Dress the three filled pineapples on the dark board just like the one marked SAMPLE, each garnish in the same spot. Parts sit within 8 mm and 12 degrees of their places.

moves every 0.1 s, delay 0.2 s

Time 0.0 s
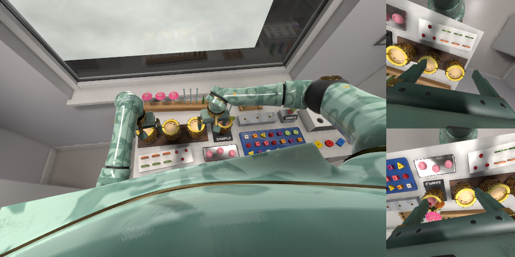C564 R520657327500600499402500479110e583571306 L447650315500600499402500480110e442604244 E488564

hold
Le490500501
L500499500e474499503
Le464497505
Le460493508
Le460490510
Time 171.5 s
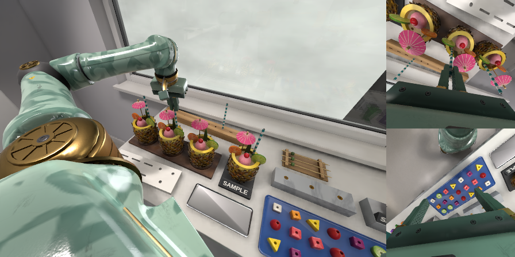C543 R586580241499600500437500578110e613526173 L480583363505598520403500525019e409538329 E552542

hold
hold
L500491500
L499481500
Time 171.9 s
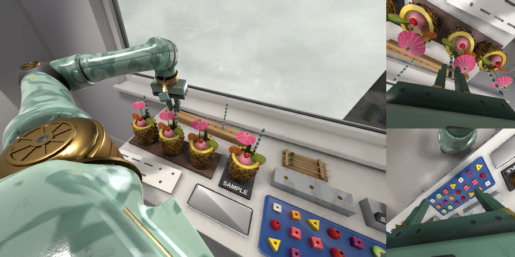C543 R586581241499600500437500578110e613526173 L480584363505598520403500525019e409538329 E552542

L500467499
L504459501500500500504
L521476508
L538500516
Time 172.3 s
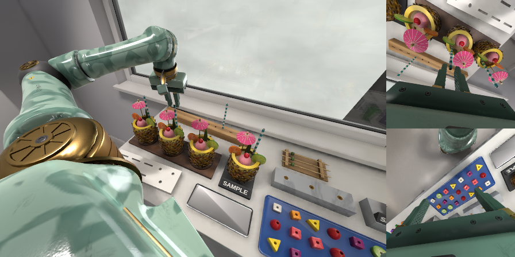C543 R586581241499600500437500578110e614526173 L480573363505598520403500525019e411537331 E552542

L547514521
L549517521e542498523
L549518520e542497519
L549517519
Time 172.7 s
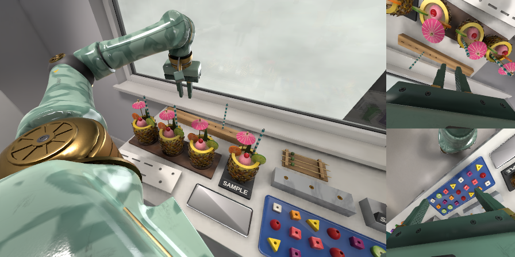C543 R586581241499600500437500578110e613526173 L496573370505598519403500525023e428536342 E552542

L549517520
L549518520
L547518520
L543516518
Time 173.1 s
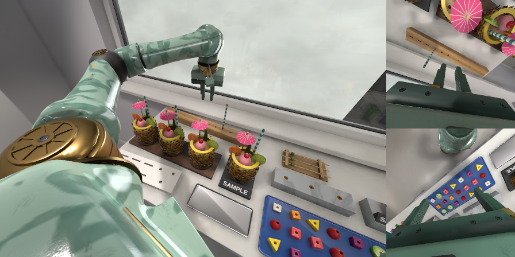C543 R586581241499600500437500578110e614526173 L517581379504598519403499524023e449537348 E552542

L533512513
L522507509
L510503505
L503501501
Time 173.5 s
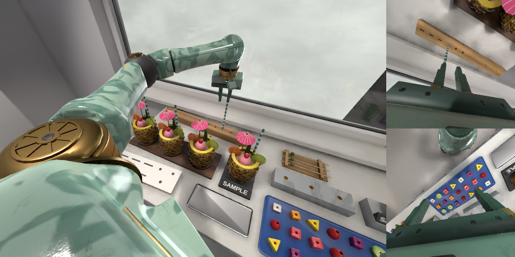C543 R586581241499600500437500578110e613526173 L534588386504598519403499525023e465540349 E552542

hold
hold
L500503500
L500509500
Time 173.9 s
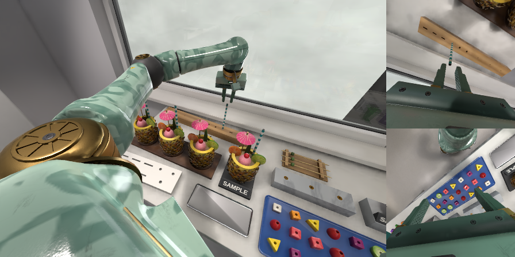C543 R586581241499600500437500578110e614526173 L535588387505598520403500525023e466540349 E552542

L500516500
L501520500
L501517500
L500512499
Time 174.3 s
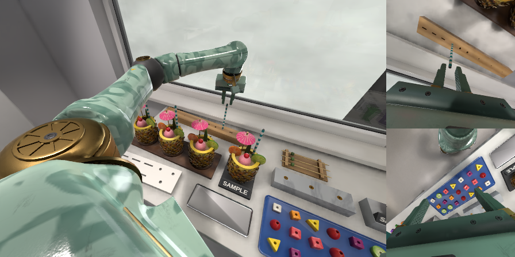C543 R586581241499600500437500578110e614526173 L536594387505598520403500525023e466543349 E552542

hold
L499501500
hold
L500500500500500500485
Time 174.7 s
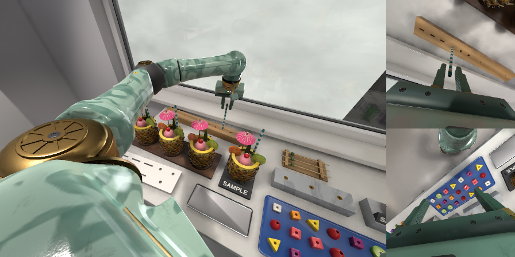C543 R586581241499600500437500578110e614526173 L536598387505598520403500525023e466544349 E552542

hold
L500499499
hold
hold
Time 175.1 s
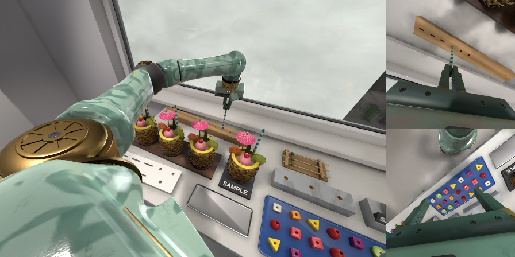C543 R586581241499600500437500578110e614526173 L536598387505598520403500525007e466544349 E552542

hold
L499492500
L499482500
L500467499
L498457496
L491460483
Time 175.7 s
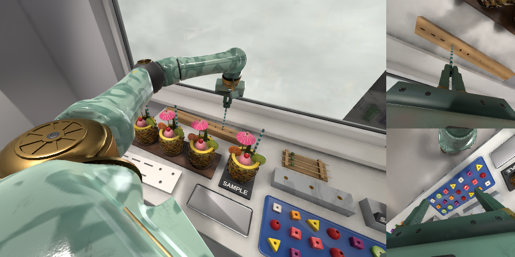C543 R586581241499600500437500578110e614526173 L536593387505598520403500525007e466541349 E552542

L482468469
L477473461
L476476458
L475479456
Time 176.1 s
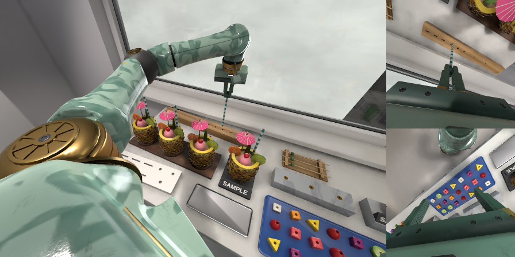C543 R586581241499600500437500578110e613526173 L531577378505598521403500525007e457534349 E552542

L475482455
L475487455
L476492458
L482497468
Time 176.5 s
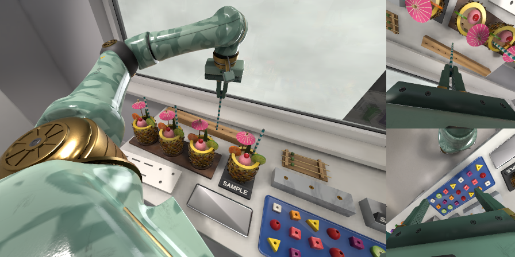C543 R586581241499600500437500578110e614526173 L521568359506597522403500525007e446530347 E552542

L488500479
L494501489
hold
hold
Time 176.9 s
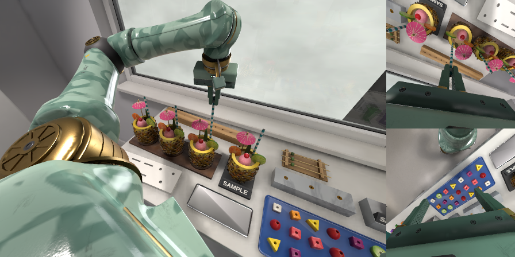C543 R586581241499600500437500578110e614526173 L514566347505598521403500525007e441529346 E552542

hold
L500503500
L500507500
L500513500
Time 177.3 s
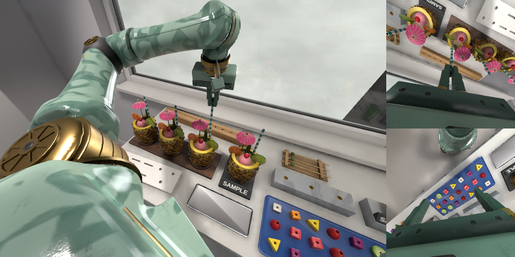C543 R586581241499600500437500578110e614526173 L514566347505598521403500525007e441529346 E552542

L500516500
L500514500
L500509499
L499505499
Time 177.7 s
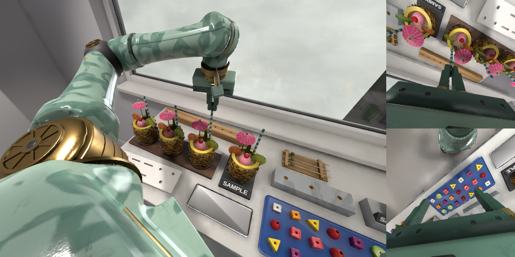C543 R586581241499600500437500578110e614526173 L514572347505598520403500525007e441532346 E552542

hold
hold
hold
L500504500
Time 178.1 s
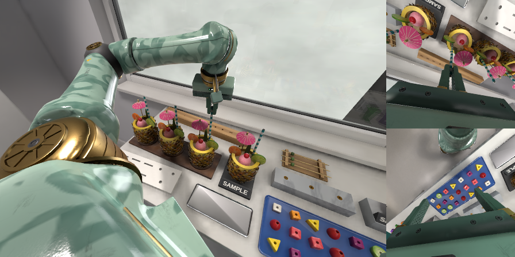C543 R586581241499600500437500578110e614526173 L514574347505598520403500525007e440532346 E552542

L500509500
L500516500
L500519500
L500517500
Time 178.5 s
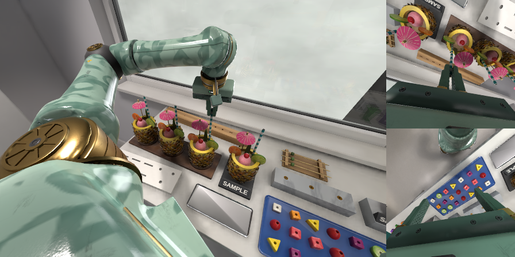C543 R586581241499600500437500578110e614526173 L514578347505598520403500525007e440534346 E552542

L500512499500500500512
L500506499
hold
hold
